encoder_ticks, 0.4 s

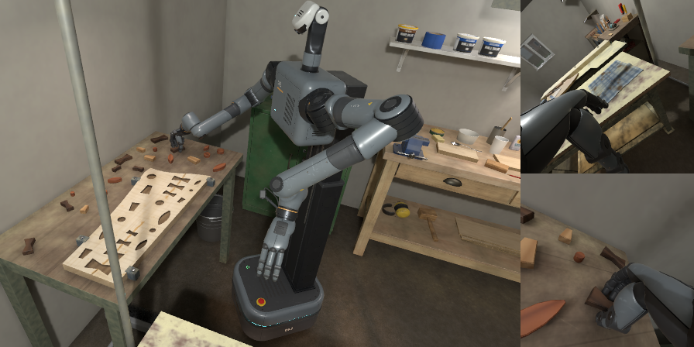R joints -2 53 -27 93 9 -71 100, 475 -492 856, 0 0 -100, 40 -92 0, 31, tips 16 23 124, 26 71 125, 6 71 124, -13 40 66. L joints 54 119 -95 134 -146 52 -66, 321 457 984, 0 0 -100, -60 -80 0, 96, tips 17 13 122, 29 -106 123, 6 -107 125, -18 -107 121. Torso joints 796. Base. Camera 645 1065 1725, -33 -77 -54, -94 33 11
2025,2648,1743,3108,2146,1244,3181,31,16,23,124,26,71,125,6,71,124,-13,40,66,2659,3403,967,3570,382,2641,1298,96,17,13,122,29,-106,123,6,-107,125,-18,-107,121,796,0,0,2048

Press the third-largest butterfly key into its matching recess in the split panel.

2018,2654,1750,3122,2147,1235,3180,20,17,32,124,25,63,125,6,63,124,-13,40,66,2659,3405,967,3570,382,2639,1298,96,17,13,122,29,-106,123,6,-107,125,-18,-107,121,796,0,0,2048
